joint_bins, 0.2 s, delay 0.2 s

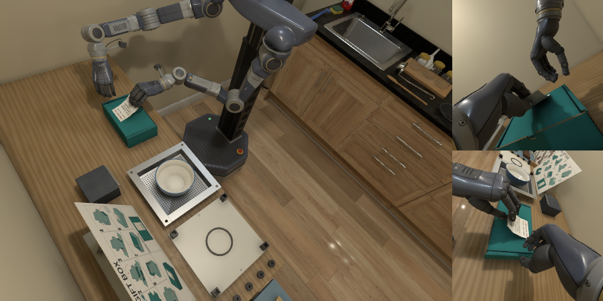R joints 25 72 -58 43 85 -81 -54, 632 -164 909, -10 0 -99, 41 91 -4, 20, tips 15 29 124, 21 64 125, 4 65 125, -12 65 122, -27 67 109. L joints -39 22 -7 80 -67 -50 69, 585 -70 902, 71 -1 -71, -71 -3 -71, 0, tips 15 -44 123, 20 -55 125, 4 -55 125, -12 -51 121, -27 -53 109. Torso joints 555. Base. Camera 942 696 1814, -49 -30 -82, -74 64 21

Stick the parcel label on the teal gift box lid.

113 130 130 115 128 130 122 53 128 128 128 128 128 128 128 128 128 128 128 128 128 128 128 130 125 127 124 122 134 133 0 128 128 128 128 128 128 128 128 128 128 128 128 128 128 128 128 128 128 128
